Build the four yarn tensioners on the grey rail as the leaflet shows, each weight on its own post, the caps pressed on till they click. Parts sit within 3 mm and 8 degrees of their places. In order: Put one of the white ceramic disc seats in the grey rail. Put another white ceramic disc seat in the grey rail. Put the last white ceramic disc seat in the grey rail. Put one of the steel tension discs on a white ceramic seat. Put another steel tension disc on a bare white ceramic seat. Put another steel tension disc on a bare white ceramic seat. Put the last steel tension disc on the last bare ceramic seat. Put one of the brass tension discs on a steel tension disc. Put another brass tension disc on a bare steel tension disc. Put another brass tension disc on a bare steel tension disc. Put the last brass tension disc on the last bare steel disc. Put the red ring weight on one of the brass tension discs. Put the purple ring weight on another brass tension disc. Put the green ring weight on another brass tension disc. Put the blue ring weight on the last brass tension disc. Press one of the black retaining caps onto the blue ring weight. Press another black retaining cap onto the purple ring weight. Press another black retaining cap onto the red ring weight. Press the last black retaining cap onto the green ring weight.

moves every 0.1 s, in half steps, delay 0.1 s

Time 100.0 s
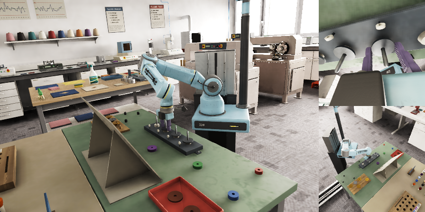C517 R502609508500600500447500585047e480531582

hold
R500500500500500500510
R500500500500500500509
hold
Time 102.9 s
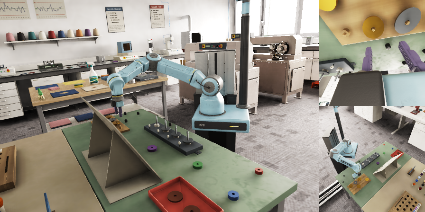C517 R432602558500600500447500585056e486534617

R461514526
R478510514
R491508507
hold
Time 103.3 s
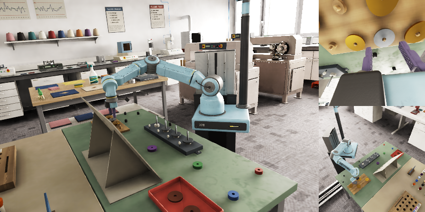C517 R423605564500600500447500585056e484537616

R500500500
hold
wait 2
R496508498
R493516495
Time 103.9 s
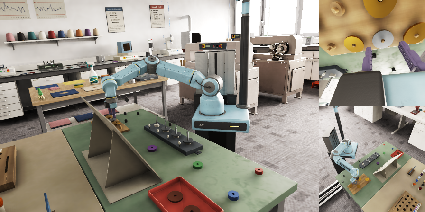C517 R422605564500600500447500585056e484538616

R493524495
R496524498
R498518502
R498508504
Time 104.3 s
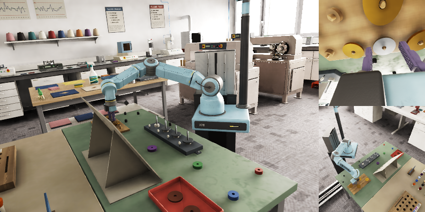C517 R421610564500600500447500585056e483541615

R498502504
hold
hold
R500500500500500500483
hold
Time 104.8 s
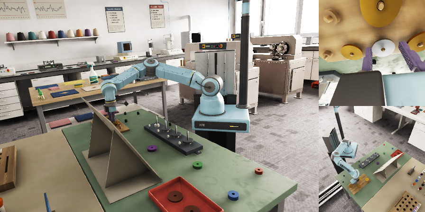C517 R421611564500600500447500585056e483542615

hold
hold
hold
hold
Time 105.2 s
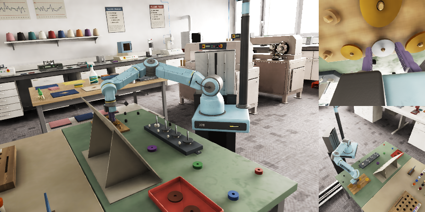C517 R421611564500600500447500585047e483542615

hold
hold
R500490500
R502478498
R515466492500500500490
